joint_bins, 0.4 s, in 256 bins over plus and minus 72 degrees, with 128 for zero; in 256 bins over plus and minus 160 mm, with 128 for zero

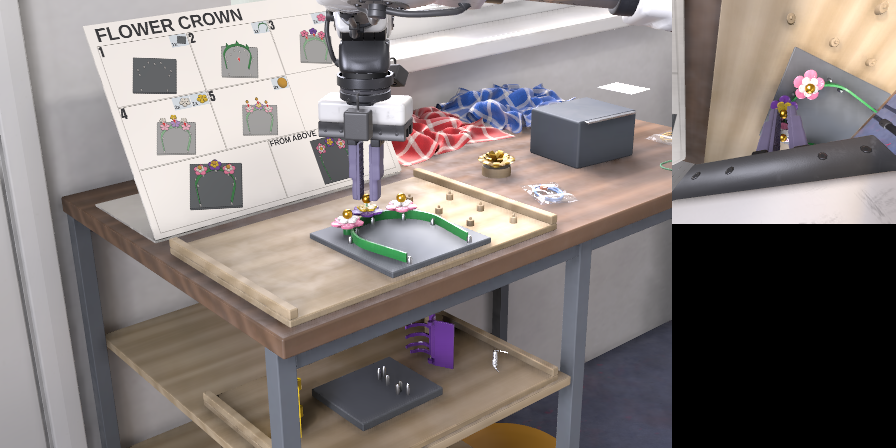R joints -45 99 107 101 84 73 13, 750 -23 60, 0 2 -100, -92 -40 -1, 11. Torso joints 621. Camera 6 875 469, 62 -70 -36, -76 -65 -4

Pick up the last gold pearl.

128 127 129 127 129 127 128 4 128
